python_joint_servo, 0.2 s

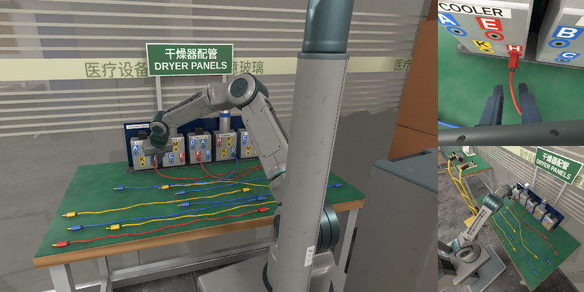R joints 7 47 42 83 -60 40 53, 727 203 79, 50 6 -86, 10 -100 -1, 20. Torso joints 433. Camera -304 373 535, 85 -38 -36, -41 -91 1
arm.servo_j([0.121, 0.815, 0.735, 1.456, -1.051, 0.702, 0.933])
arm.gripper.move(0.020)
torso.move(0.433)

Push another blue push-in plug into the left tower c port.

arm.servo_j([0.280, 0.785, 0.868, 1.604, -1.031, 0.607, 0.689])
arm.gripper.move(0.024)
torso.move(0.435)
